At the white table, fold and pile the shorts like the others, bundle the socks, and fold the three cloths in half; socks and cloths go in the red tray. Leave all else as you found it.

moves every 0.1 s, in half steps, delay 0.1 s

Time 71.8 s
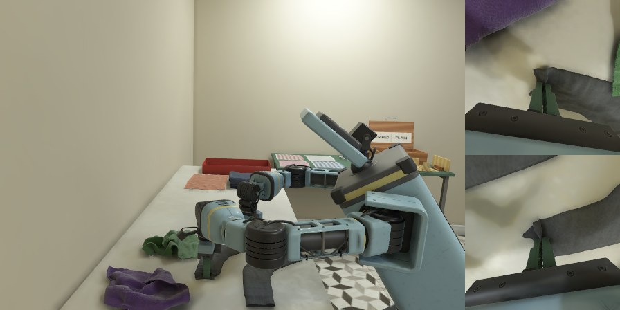C510 R515647563500600500415499448004e570590617 L481647503499600500507500600004e520587437

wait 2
R508504494 L511502495
R519496488 L519496488
R523486484500498500500 L523486484
R523478484 L525478483
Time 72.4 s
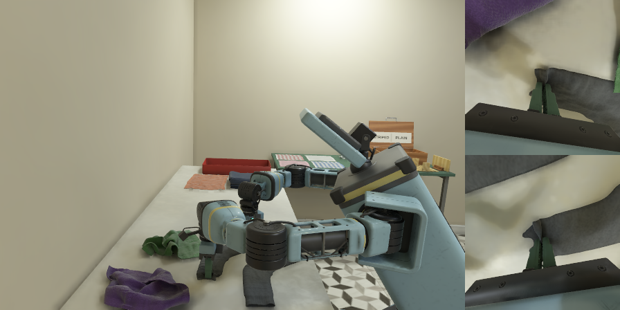C510 R517646562500600500415500448004e570590618 L483646502499600500507500600004e520586435

R524472485 L526472485
R523466488 L524468485499498498500
R521460489 L521460485
R520454487501498497500 L520454487
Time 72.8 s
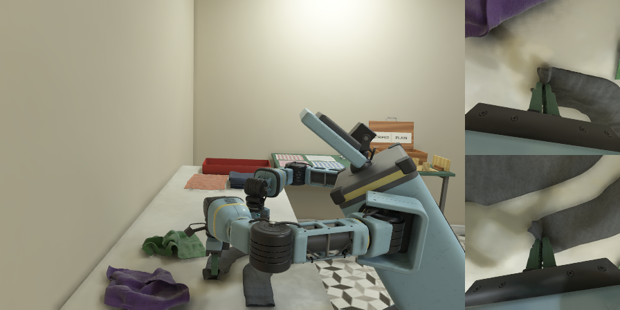C510 R522640559499600500415499447004e571587619 L488640499500600500506500600004e522584430

R520450487 L520452487
R520452485500498500500 L520452487500498500500
R522458486 L525458483e511478478
R528466484 L528464481
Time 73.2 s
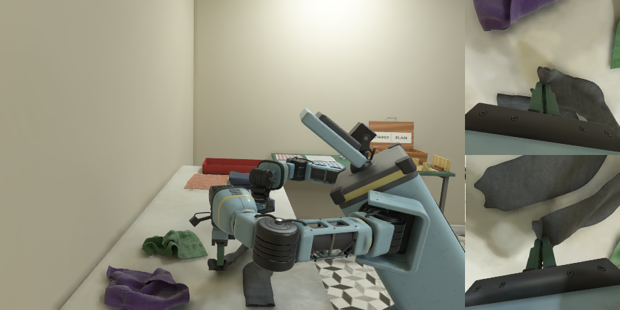C510 R527630556500600500416500446004e571581618 L493630496500600500505500600004e524580426

R529470483 L531470482
R528474481 L531474482502498499500
R528480481500498500500 L530480480
R528484481 L528484481
